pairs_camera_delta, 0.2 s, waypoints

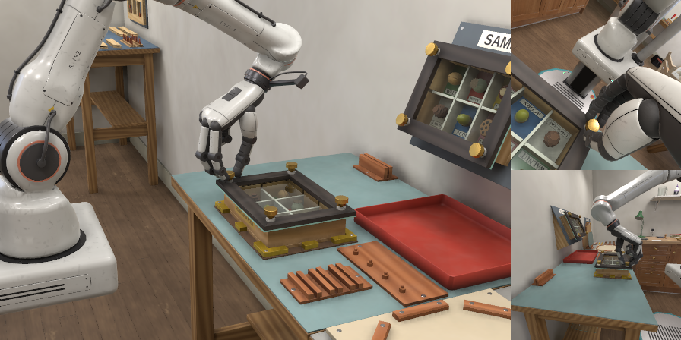R -56 1 1387, -1 94 33, -86 16 -49, 15, tips 22 49 175, 34 86 178, 8 85 177, -14 58 81, -31 59 73. Base. Camera 555, 1 -94 -33

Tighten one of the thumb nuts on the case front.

position x=+1 y=+1 z=-1 rotation rx=+0.2 ry=+23.6 rz=+8.3 grip=-14 thumb thumb_x=+2 thumb_y=+18 thumb_z=-6 index index_x=-2 index_y=-11 index_z=-4 middle middle_x=+0 middle_y=-8 middle_z=-3 ring ring_x=-1 ring_y=+2 ring_z=-1 little little_x=+0 little_y=+0 little_z=-1 | base forward=+0 left=+0 turn_left=+0.0
